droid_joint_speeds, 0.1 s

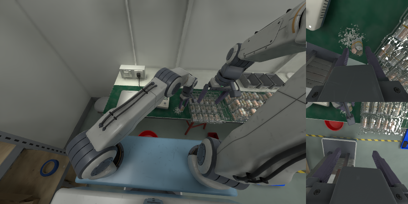R joints 14 3 130 0 47 -14, 560 -257 317, 0 0 -100, 0 -100 0, 80. L joints -41 74 55 5 53 69, 691 -199 64, -8 -3 -100, 51 -86 -2, 41. Torso joints 760. Camera 233 5 738, 58 4 -81, 7 -100 0

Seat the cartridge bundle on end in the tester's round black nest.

[0.00, 0.00, 0.00, 0.00, 0.00, 0.00, 0.00, 0.00, 0.05, -0.04, 0.00, -0.02, 0.00, 0.49, 0.000]
